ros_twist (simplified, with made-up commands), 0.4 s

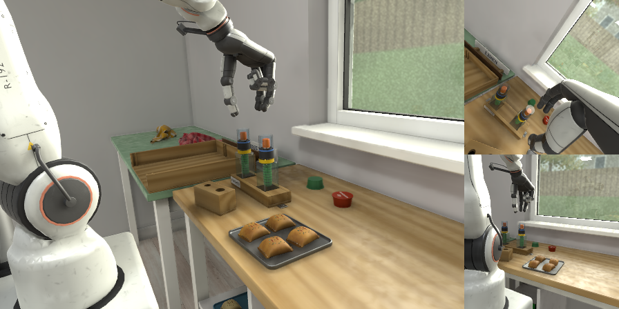R 520 198 1103, 3 2 -100, 99 17 3, 65, tips 21 23 177, 34 109 178, 9 109 178, -14 57 93, -30 56 84. Base. Camera 128 -556 1192, 39 88 -25, 90 -42 -7

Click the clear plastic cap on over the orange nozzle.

twist: {linear: {x: 0.001, y: 0.000, z: -0.004}, angular: {x: 0.00, y: 0.00, z: 0.00}}
gripper: {position: 0.065}
thumb: {thumb_x: 0.000, thumb_y: 0.000, thumb_z: 0.000}
index: {index_x: 0.000, index_y: 0.000, index_z: 0.000}
middle: {middle_x: 0.000, middle_y: 0.000, middle_z: 0.000}
ring: {ring_x: 0.000, ring_y: 0.000, ring_z: 0.000}
little: {little_x: 0.000, little_y: 0.000, little_z: 0.000}
cmd_vel: {linear: {x: 0.000, y: 0.000}, angular: {z: 0.000}}
